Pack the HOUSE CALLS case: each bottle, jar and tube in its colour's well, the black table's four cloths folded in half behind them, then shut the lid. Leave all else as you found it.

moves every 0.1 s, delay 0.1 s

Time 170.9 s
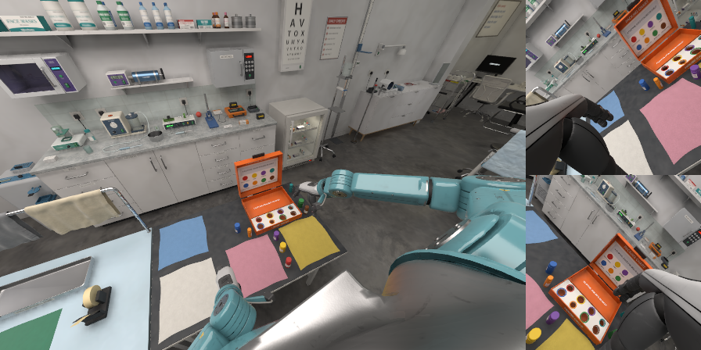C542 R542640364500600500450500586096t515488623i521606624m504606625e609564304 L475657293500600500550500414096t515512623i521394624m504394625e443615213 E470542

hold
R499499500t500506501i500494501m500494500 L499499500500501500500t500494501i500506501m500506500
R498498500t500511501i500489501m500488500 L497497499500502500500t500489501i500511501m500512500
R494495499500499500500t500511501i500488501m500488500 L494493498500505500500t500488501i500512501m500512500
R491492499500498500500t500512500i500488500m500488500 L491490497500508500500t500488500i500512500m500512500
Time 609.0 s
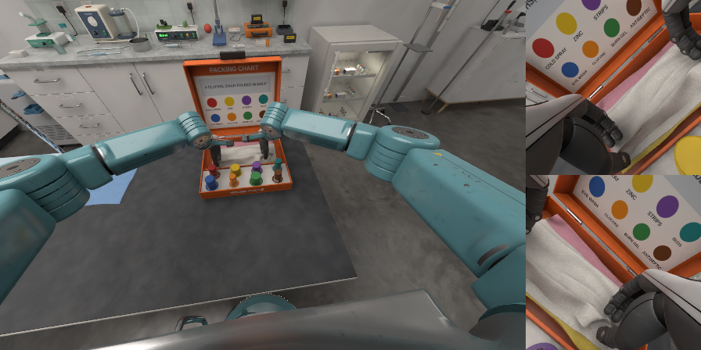C552 R501619370502599489487511599018t515531624i521564625m504563625e564560310 L457620361502599490514490402019t515470624i521437625m504436625e411558288 E492552

R501484499502500501500 L501484500502500501500
R501482500503500501500 L502481501502501500500
R503479501503500501500 L502480504503500500500
R504479501503500500500 L502480505504500500500
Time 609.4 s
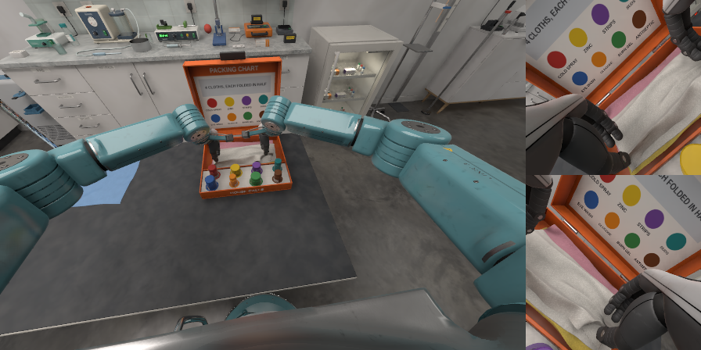C552 R502613370501600493486507599018t515531624i521564625m504563625e567557311 L457613362501600493513493401019t515470624i521437625m504436625e409556288 E492552

R504480501503500500500 L502479505503500501500
R504481502503500500500 L501480504503500501500
R503483502503500501500 L502483503503500500500
R502486501 L501487503502500500500
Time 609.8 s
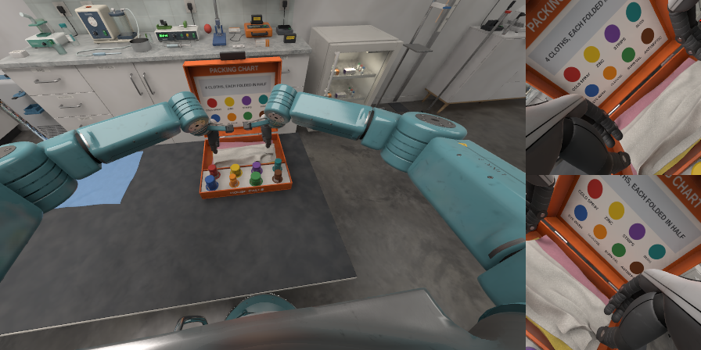C552 R503604371500600498486502599018t515531624i521564625m504563625e570554311 L458604364500600498514498401019t515470624i521437625m504436625e409553289 E492552

R501491501501500500500 L500491502
R501495501501500500500 L500495501501500500500
hold
R500499500 L500499500
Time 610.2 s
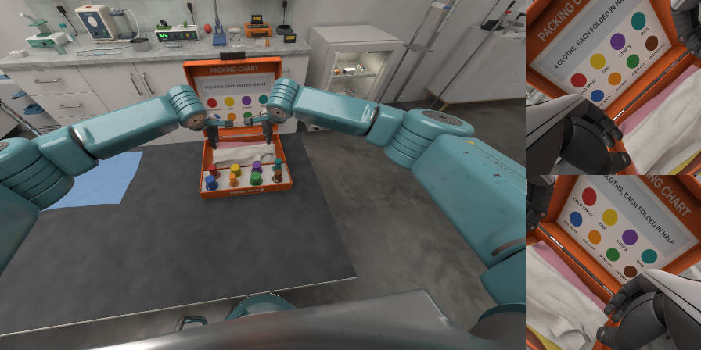C552 R504601371500600500486500599018t515531624i521564625m504563625e572552311 L458601365500600500514500401019t515470624i521437625m504436625e409551289 E492552

hold
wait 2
B500504500
B500511500
B499519500
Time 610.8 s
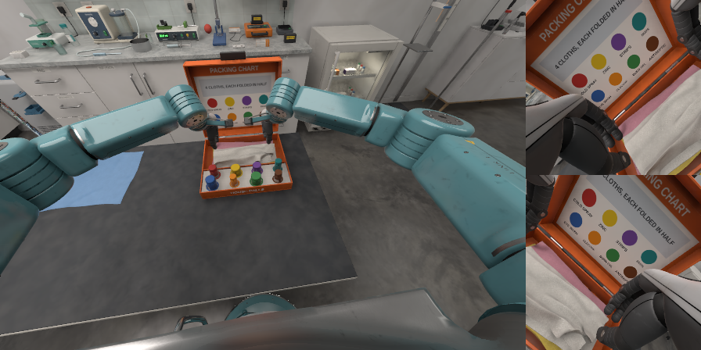C552 R504601371499600500486500599018t515531624i521564625m504563625e572552311 L458601365500600500514500401019t515470624i521437625m504436625e408551289 E492552

B499527500
B500535500
B500542500
R499500500 B499547500
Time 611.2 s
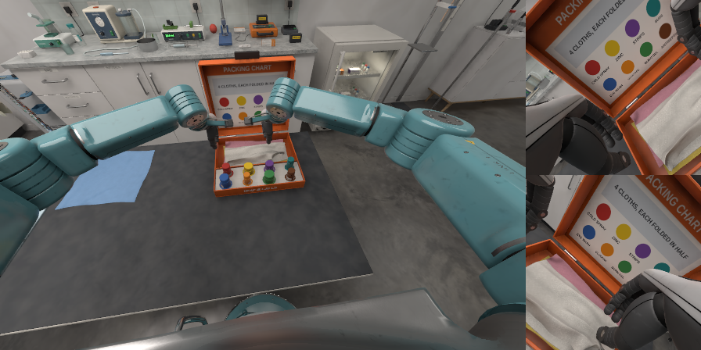C552 R504601371500600500486500599018t515531624i521564625m504563625e574552312 L458601365500600500514500401019t515470624i521437625m504436625e410551289 E492552

B499553500
B499558500
B499562500
B499565500
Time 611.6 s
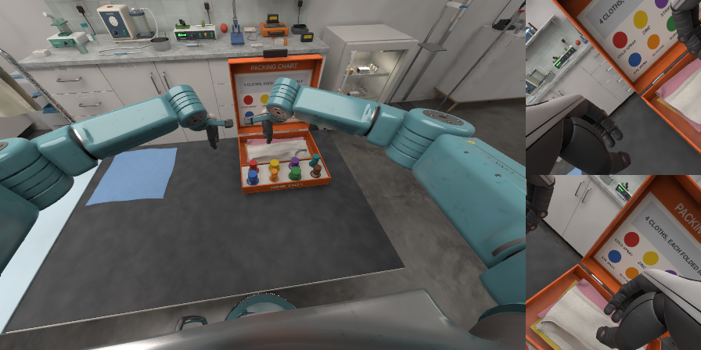C552 R504601371500600500486500599018t515531624i521564625m504563625e575552312 L458601365500600500514500401019t515470624i521437625m504436625e412551289 E492552

B499568500
B499569500
B499570501
B499570501
